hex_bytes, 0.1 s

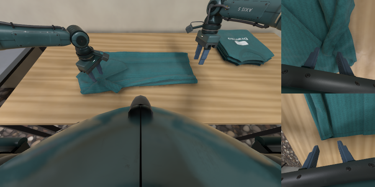R 294 361 436, 1 96 -27, 0 27 96, 50. L -227 423 382, 0 100 0, -40 0 -92, 47. Base. Head 0 57. Camera 1276, 0 84 54, 100 0 0

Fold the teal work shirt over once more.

8008008008008008008BF7F87FA84580080080092D800800800800800
